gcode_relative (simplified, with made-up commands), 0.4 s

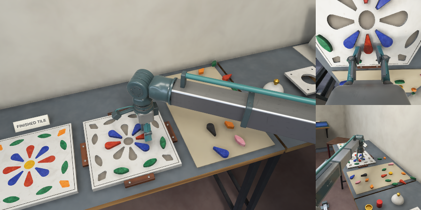R 648 559 39, 0 0 -100, 98 -18 0, 41. Base. Camera 69 776 780, 65 -30 -70, -46 -89 -4

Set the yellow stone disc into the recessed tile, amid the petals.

G91 G1 X17.1 Y-43.6 Z15.4 A0.0 B0.0 C0.5 S41.0
